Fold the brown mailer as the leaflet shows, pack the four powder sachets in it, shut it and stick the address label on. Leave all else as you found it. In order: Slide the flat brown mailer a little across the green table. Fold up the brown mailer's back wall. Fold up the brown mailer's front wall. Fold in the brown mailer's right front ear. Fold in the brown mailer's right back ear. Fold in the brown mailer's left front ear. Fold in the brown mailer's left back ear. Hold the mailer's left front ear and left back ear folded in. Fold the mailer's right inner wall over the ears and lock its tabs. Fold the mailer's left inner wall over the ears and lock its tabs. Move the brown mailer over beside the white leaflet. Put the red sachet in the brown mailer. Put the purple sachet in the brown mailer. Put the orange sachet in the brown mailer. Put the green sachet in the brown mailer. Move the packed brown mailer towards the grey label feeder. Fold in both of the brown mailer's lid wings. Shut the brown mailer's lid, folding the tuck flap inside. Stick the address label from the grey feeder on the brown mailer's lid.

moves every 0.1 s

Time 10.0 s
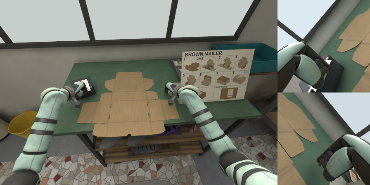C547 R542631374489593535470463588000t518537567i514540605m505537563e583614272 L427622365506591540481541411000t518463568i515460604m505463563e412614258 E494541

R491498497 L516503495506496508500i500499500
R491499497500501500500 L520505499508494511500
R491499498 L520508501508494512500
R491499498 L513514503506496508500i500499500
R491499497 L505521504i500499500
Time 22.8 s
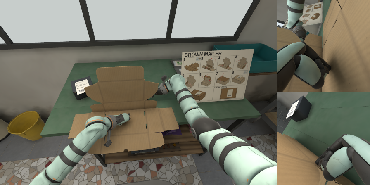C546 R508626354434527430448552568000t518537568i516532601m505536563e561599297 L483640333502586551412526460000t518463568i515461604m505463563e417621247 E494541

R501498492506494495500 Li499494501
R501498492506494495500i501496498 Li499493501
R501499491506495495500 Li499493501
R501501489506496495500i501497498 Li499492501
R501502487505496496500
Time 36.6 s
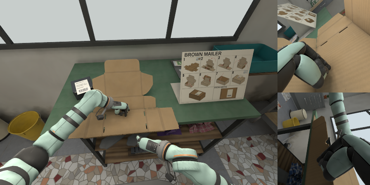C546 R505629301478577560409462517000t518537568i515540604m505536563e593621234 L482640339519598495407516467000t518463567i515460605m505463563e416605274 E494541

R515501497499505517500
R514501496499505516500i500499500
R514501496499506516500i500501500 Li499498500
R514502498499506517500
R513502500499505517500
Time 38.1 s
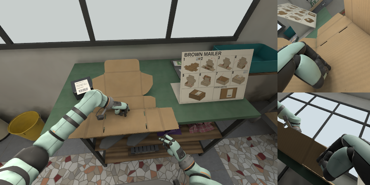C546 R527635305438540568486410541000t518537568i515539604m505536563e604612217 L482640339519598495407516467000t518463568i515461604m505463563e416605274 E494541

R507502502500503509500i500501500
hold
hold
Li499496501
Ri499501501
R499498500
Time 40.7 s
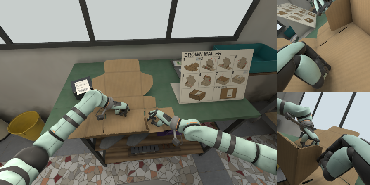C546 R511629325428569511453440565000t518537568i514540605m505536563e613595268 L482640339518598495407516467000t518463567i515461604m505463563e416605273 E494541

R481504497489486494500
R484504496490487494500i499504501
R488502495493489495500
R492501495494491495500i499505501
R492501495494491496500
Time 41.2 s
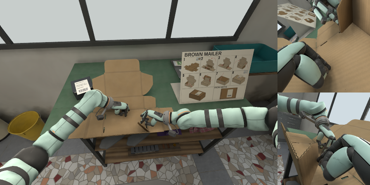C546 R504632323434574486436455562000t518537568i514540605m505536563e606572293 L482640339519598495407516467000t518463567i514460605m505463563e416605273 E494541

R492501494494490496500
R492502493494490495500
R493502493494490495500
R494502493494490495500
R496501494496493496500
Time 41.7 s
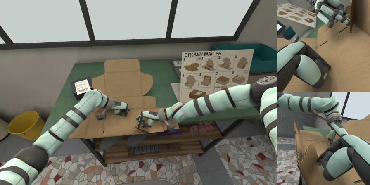C546 R501634318446576465421468552000t518537568i514541605m505536563e592558306 L482640339519598495407516467000t518463567i514460605m505463563e416605273 E494541

R498500497498497498500
R501498500501502501500
R505497504505508503500
R507495507508512505500i499504501
R508495508508513506500
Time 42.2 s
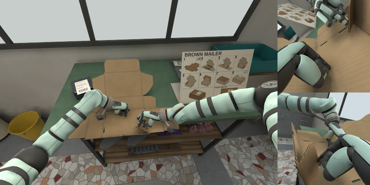C546 R502633319443577470424465555000t518537568i514541605m505536563e599563301 L482640339519598495407516467000t518463567i514460605m505463563e416605273 E494541

R510495508508512506500
R511495506508511505500
R511495504508511505500
R512495504508511505500i499502500
R513496503507510505500
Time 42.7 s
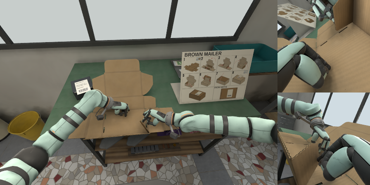C546 R508630324432573498443449564000t518537568i514542605m505536563e611583282 L482640339519598495407516467000t518463567i514460605m505463563e416605273 E494541

R513496501507510505500i500501500
R513497499508510504500i500501500
R513497499508510504500i500501500
R514497497508511504500
R516499494509510504500i500501501
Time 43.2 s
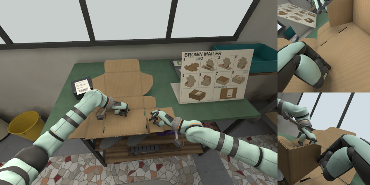C546 R515628325428567520459436565000t518537568i515539604m505536563e614600259 L482640339519598495407516467000t518463567i514460605m505463563e416605273 E494541

R517500492509510504500
R517499491509510504500
R515499497503508505500 Li499495501
R511499508492505506500
R509499516485504506500 Li499497501
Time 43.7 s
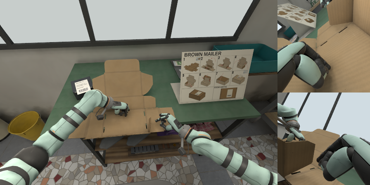C546 R524628325427559535475430567000t518537568i515540605m505536563e613605245 L482640340519598495407516467000t518463567i514459605m505463563e416605274 E494541

R508498519483503506500 Li498492502
R508498518482503507500 Li499496501
R509499518483503507500
R509499518483503506500e501495514 Li499495501
R509498518483503506500e500495513 Li499495501
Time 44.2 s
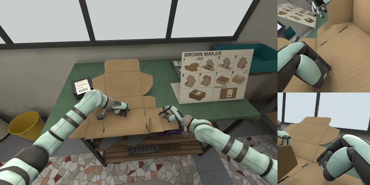C546 R529628334421559519487454588000t518537568i515540605m505536563e614602252 L482640339519598495407516467000t518463567i515461604m505463563e416605273 E494541

R509498518483503506500e502491516 Li499495501
R510499518483503506500e504487519
R510499518483503507500
R509499518483503506500
R509500518483503506500
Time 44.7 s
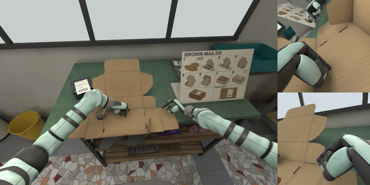C546 R534627344415552504496484599000t518537568i515540605m505536563e616594262 L482640339518598495407516467000t518463567i515461604m505463563e416605273 E494541

R508501519483504506500
R503503520483505505500
R498507520483506503500 Li499494502
R495510521483507502500
R494511522483507501500 Li498493502
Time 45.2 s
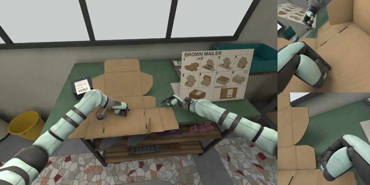C546 R534631355410544497505518598000t518537568i515540605m505536563e612590274 L482640339518598495407516467000t518463567i515460604m505463563e416605273 E494541

R493511522483507502500
R493510521484506502500
R487508515488505501500
R476505506
R476501501 Li499494502
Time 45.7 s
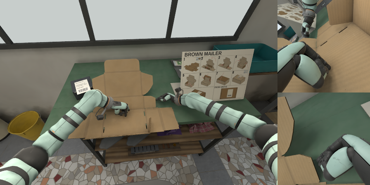C547 R527636364408539495513541590000t518537568i515540605m505536563e604589285 L482640339518598495407516467000t518463567i514460605m505463563e416605273 E494541

R488499500
hold
R500499499 Li499495501
hold
Li499494502
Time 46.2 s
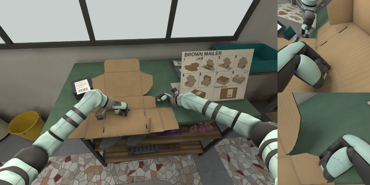C546 R524636364408540495513541590000t518537568i515540605m505536563e602589286 L482640339519598495407516467000t518463567i514459604m505463563e416605273 E494541

Li499495502
Li498491502
R498497496500500499500 Li499494501
R497495491501500498500 Li499495501
R498491488503500498500
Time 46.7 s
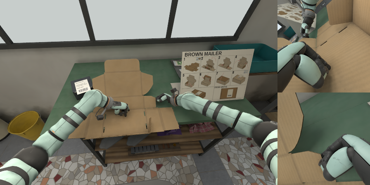C546 R524636362409541496514540591000t518537568i515540605m505536563e604588286 L482640339519598495407516467000t518463567i514460605m505463563e416605273 E494541

R499487485504500498500
R498485484503500498500i500499500
R494486484503500498500
R491486485504500498500i500498499
R488487485504500498500i500497499
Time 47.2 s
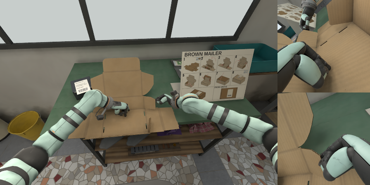C547 R522629354411545499516533593000t518537568i514541605m505536563e608589280 L482640339518598495407516467000t518463567i515461604m505463563e416605273 E494541

R485490486503500498500
R483493487503500497500
R482495488502502495500
R480497489501504493500
R479500491500505491500
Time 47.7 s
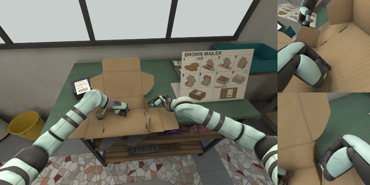C547 R514626348414551504520527594000t518537568i514540604m505536563e604597278 L482640339518598495407516467000t518463567i515461604m505463563e416605273 E494541

R478501493500506490500 Li499493502
R478503496499506490500
R479506499499506490500
R480508502500509490500i500501500 Li498492502
R481508503502512490500
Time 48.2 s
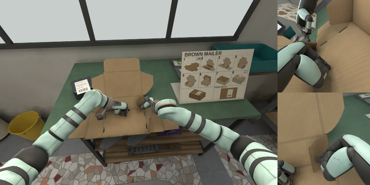C546 R502629347428567515539522590000t518537568i515539604m505536563e589605282 L482640339519598495407516467000t518463567i514460605m505463563e416605273 E494541

R486506504502511490500
R490505504502510492500
R492505504502510493500i500501500
R493505504502509494500
Ri499504501
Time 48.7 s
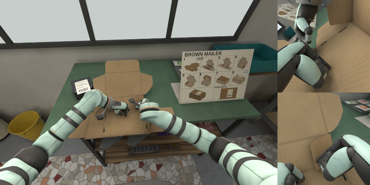C546 R498632350441576529556513582000t518537568i515538604m505536563e574611283 L482640339519598495407516467000t518463567i514459605m505463563e416605273 E494541

Li499494502
R505497498499495503500e514494503
R509494496498490507500i499503501e527489502
R511493494497488508500
R513492494497487509500i499504501 Li499494502
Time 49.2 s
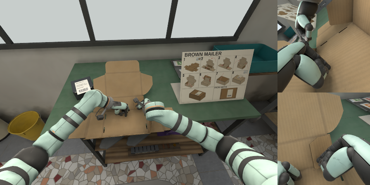C546 R500631348434572522548517586000t518537568i515539604m505536563e582608283 L482640339519598495407516467000t518463567i514459605m505463563e416605273 E494541

R518491495498488511500i499504501
R524489497499488513500 Li499494502
R527490501500489514500 Li499495501
R529494506500491514500i500502501 L501503498500501501500
R531499512499493512500i500501500 L500492494500502501500i499494502
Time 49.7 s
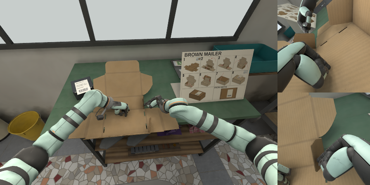C546 R510627347418557507526526593000t518537568i514540605m505536563e602599279 L482640339519598495407516467000t518463567i514459605m505463563e416605273 E494541

R531501515499494509500i500499500e525470504 L498478488500502500500i498491502
R521493506502492502500i500499500 L493464484500502500500i500501500
R510483493506489494500 L486458481500500500500i501508498
R504480486508487490500 L479462482500496497500i501507498
R502481486508486489500 L474471485501491494500i501505499
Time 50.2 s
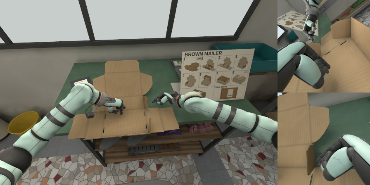C547 R521622347417556494507521598000t518537568i515540604m505536563e612583280 L477623331520598496407517467000t518463567i514459605m505463563e404601270 E494541

R502481487508486490500 L471479489501487492500
R502481487508486490500 L470484491502485491500e480508468
R502481486507487489500 L470485492502485490500e484510465
R500482486508487490500 L470486491502485490500
R492488488508486491500 L470492489503485490500
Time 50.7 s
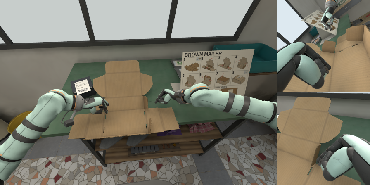C547 R523613340433573485484506599000t518537568i515539604m505536563e617569282 L461614326535593507424533445000t518463567i515460604m505463563e393604253 E494541

R483493491509486491500 L470499488505486489500
R478496493509486492500 L470506487506486488500
R476496494509486492500 L471511486507487488500
R477496493510486492500 L472513485508487488500e516521449
R478497492510486492500 L472513484507487488500e522519452
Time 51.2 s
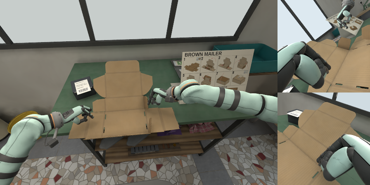C547 R512611337451585483458493591000t518537568i515539604m505536563e610568290 L446617320551581528449555433000t518463567i515460604m505463563e394613226 E494541

R478497492509486492500 L472513484507487489500
R477496493509487492500 L473514484508487489500
R478497493509487492500 L478515480508487490500
R476498493509486492500 L485515475508486491500
R469505495509486493500 L495515468508485493500
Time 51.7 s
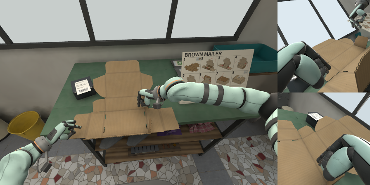C546 R502611334467594488437488576000t518537568i515539604m505536563e600568299 L434624312556566550476570433000t518463567i515460604m505463563e411620202 E494541

R461514497509486493500 L503516464509485495500
R458520499508486494500 L511516469511488496500e559501467
R461526500507488495500 L519517477513492497500e549499481
R477537500504493497500 L524518485516496497500e542500494
R493545500 L525517490516498497500e534501503
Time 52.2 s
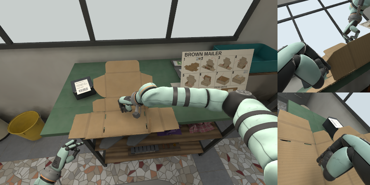C546 R481622334481598495418487556000t518537568i515539604m505536563e580576306 L438633298548548573497585447000t518463567i515460604m505463563e441621187 E494541

R501539499 L517509495510499498500e518501504
R502528499 L507502498504500500500e504501502
R501520499
R500515499
R500508499
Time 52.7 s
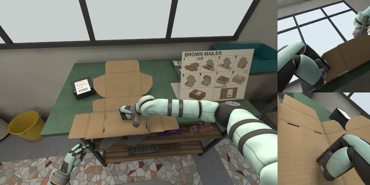C546 R481640334480598496418486556000t518537568i515538604m505536563e578585303 L444636296548537580499591458000t518463567i515460604m505463563e445621188 E494541

hold
hold
Ri500502501
hold
hold
Ri499503501 L497494508498502500500
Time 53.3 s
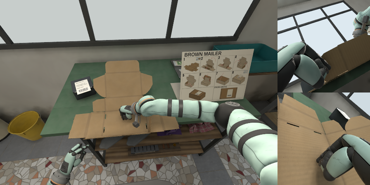C546 R481640334480598496418486556000t518537568i515539604m505536563e578585303 L444636297548537579499591458000t518463567i515460604m505463563e445621189 E494541

Ri499504501 L494490517496504500500
L495488520493505500500e464503509
L497488519490507500500
L500488518489508501500
L504488518489508501500
